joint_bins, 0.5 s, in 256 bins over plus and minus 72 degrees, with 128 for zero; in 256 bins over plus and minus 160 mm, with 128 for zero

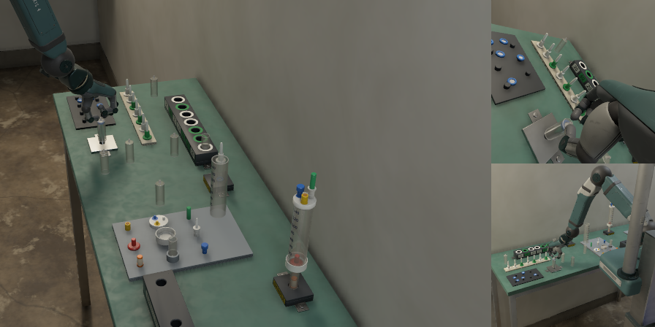R joints -31 45 117 -19 0, 500 283 77, 0 0 -100, 86 51 0, 3, tips 18 33 106, 18 59 108, 7 43 74. Torso joints 771. Base. Camera 497 -1267 980, 21 81 -56, 98 -21 6

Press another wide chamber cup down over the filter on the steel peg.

128 131 127 126 128 5 128 129 130 128 131 130 128 128 128 128 128 128 128
